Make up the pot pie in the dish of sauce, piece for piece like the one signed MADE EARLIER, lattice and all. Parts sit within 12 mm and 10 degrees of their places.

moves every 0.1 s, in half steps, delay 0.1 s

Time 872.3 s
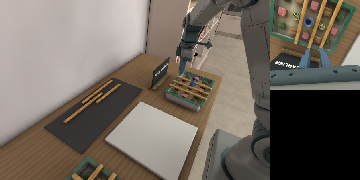C539 R561596414500600500488500401024e561496337

R404488500500462500500
R407490501500464500500e470512498
R407494501500464500500e467516500
R406498502498462501500e468518504
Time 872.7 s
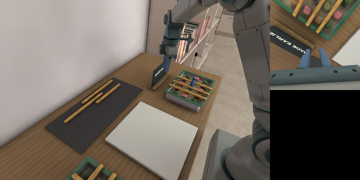C539 R541594415501600500516500401024e555499337

R406504502498462501500
R406512502501464502500
R407530501501464502500
R407544501500462500500
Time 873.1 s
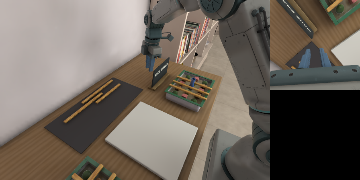C539 R521597415500600500542500409024e548504339

R407554504500462500500
R406556502501464502500
R407554501500464503500e453556521
R407554501498464501500
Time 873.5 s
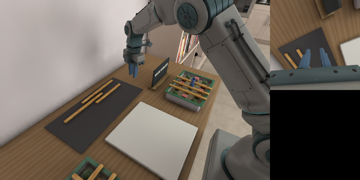C539 R501608416500600500565500424024e538515345

R410556501500464500500
R416554502501466502500
R436548502501474502500
R457544500501484502500
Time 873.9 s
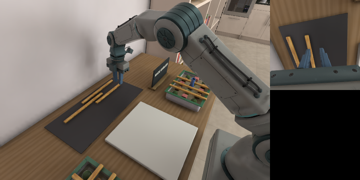C539 R484620416501600500582500442024e530529350

R479526499501492502500
R494508499
hold
hold
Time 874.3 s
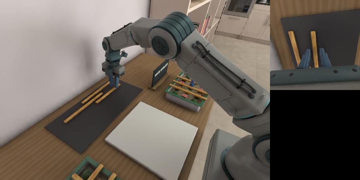C539 R481623416500600500584500445024e529531350

R499514498
R496526495500500500497
R496530495
R499522498
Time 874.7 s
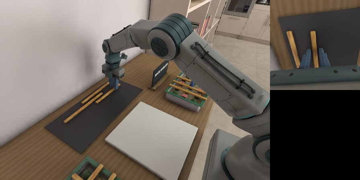C539 R481627416500600500584500445021e528533351

R500512500
hold
R500500500
R500500500500500500497
hold
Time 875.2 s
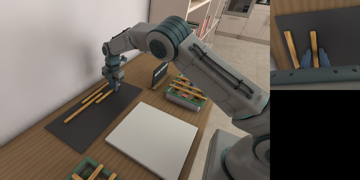C539 R480629416500600500584500445021e528534351

hold
R502498499500500500497
hold
R500500500500500500497
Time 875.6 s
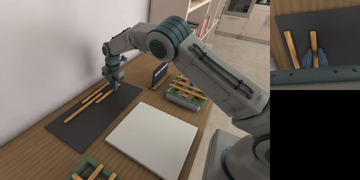C539 R481629416500600500584500445015e528534351

hold
R500500500500500500497
hold
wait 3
R501476502
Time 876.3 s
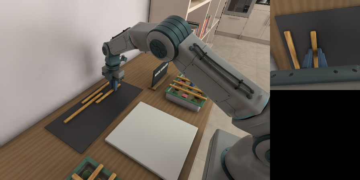C539 R481629416500600500584500445012e528534351

R508450501500502500500
R530430502500512500500
R555424503500520500500e527442476
R575424506500528500500
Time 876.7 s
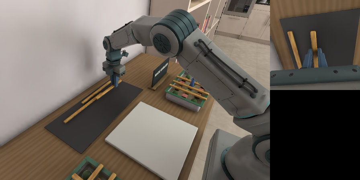C539 R485618416500600500580500440012e532525348

R585430505500532500500
R589434507499534498500
R590434509499534498500
R592438508499534498500
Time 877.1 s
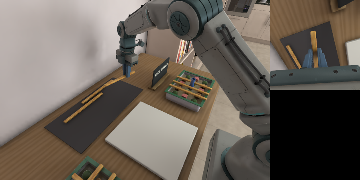C539 R503603417500600500564500423012e541512344

R595446505500534500500
R598464506500536500500
R599484507500538500500e531472488
R600496509499538498500
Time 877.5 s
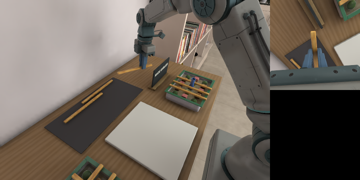C539 R523594418499600500542501409012e551503340

R602500508499538498500
R603498506500538500500
R603498506500536500500
R602500508499536498500
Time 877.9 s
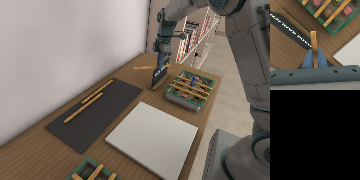C539 R545593419499600500515500401012e558499340

R602500508499538498500
R602500508500538500500e520494507
R602500508502538499500
R600502506502538499500
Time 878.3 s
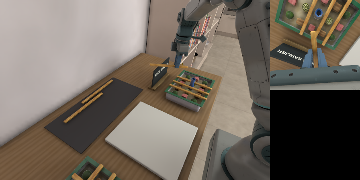C539 R567594421499600500487500401012e563498342

R602506508500538500500
R600526506500536500500
R596546507499536498500
R588560506499534498500
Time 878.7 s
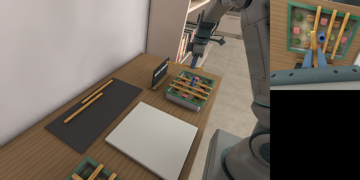C539 R588597422500600500461500408012e567499348

R580562506500530500500e507530552
R562558502500522500500
R541550501500514500500
R518530501502508499500
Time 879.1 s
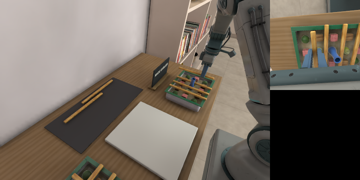C539 R603610423500600499443499418012e569505358

hold
R500498500500500500500
R500498500
hold
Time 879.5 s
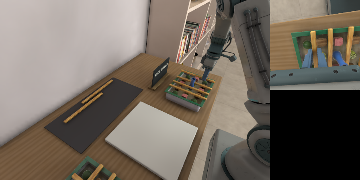C539 R605612423500600500441500419012e569505359

R499502498
R500512500
R500522503
R500524503
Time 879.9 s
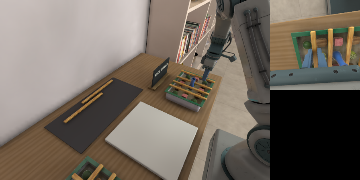C539 R605614423500600500441500419012e569506360

R500516500
R502508499
R500504500500500500507
hold
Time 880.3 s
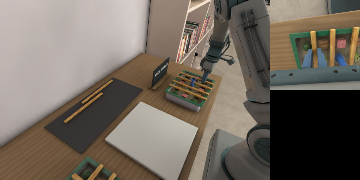C539 R605617423500600500442500419012e569507361

hold
hold
hold
hold
R500476500
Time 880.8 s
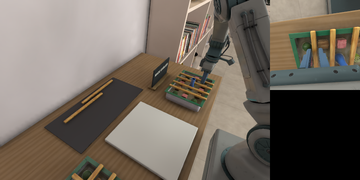C539 R605617423500600500442500419019e569507361

R497450500
R473432498500508500500e485478461
R444430500500518500505e469480453
R414446500500526500500e459488456
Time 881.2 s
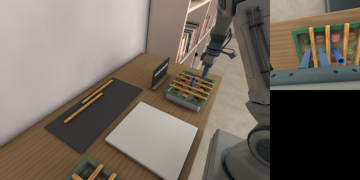C539 R599605423500600500437500423021e567503354

R399466500500532500500e451496462
R392480500500534500500e446504466
R389482500500534500500
R390482499500534500500
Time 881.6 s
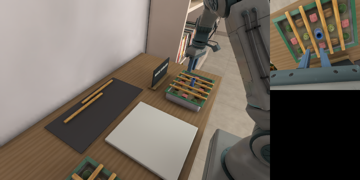C539 R577599423500600500420500440024e556503346

R389480500500534500500
R389482500500536500500
R390486499500536500500e449526479
R390490499498534501500e448530482
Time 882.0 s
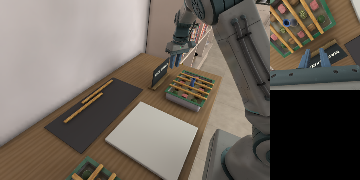C539 R553595423501600500407501463024e545507341

R389496500498534501500e449534486
R389500500501536502500e451536489
R389502500501536502500
R390508499500534500500
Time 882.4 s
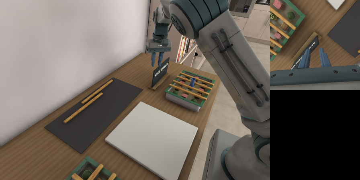C539 R530594424500600500401500488024e535515338

R392520500500534500500
R394534500501534502500
R396542499501532502500e458560507
R399544500500532500500e460566510
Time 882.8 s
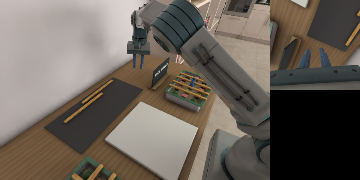C539 R507600424501600500401501512024e526526339

R399546500498532501500e465568514
R400546498500532503500
R402546500501532502500
R402546500501532502500
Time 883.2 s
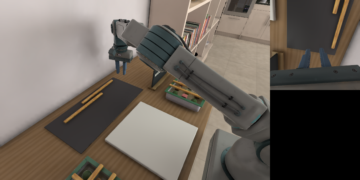C539 R485610424501600500406501535024e519541344

R407546501501530502500
R427544500501524502500
R453540501500516500500
R477524500498508501500
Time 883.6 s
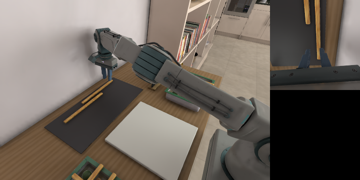C539 R469619424501600500414501551024e518555351

hold
hold
R500500500
R498504501
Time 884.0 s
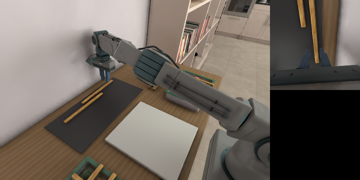C539 R469620424500600500415500552024e518556352

R500520503
R502538503501500502497
R502542503
R500532500
